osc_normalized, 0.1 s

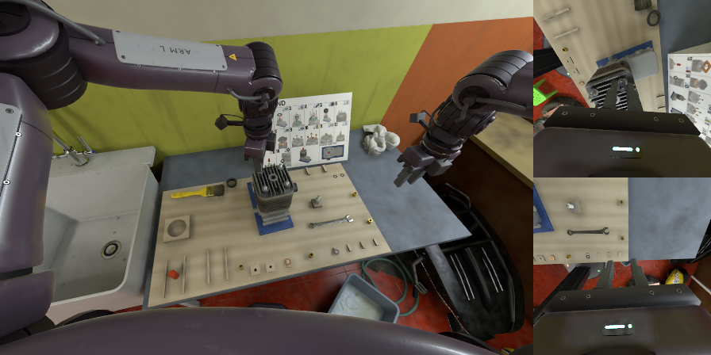R 481 -361 1052, 0 0 -100, 30 -95 0, 30. L 517 45 1053, 0 1 -100, 99 -13 0, 16. Base. Head 3 52. Camera 132 2 1494, 61 3 -79, 5 -100 0

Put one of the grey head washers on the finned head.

[0.000, 0.000, 0.000, 0.000, 0.000, 0.000, 0.46, 0.000, -0.001, -0.012, 0.000, 0.000, 0.000, 1.00, 0.000, 0.000, 0.000, 0.000, 0.000]
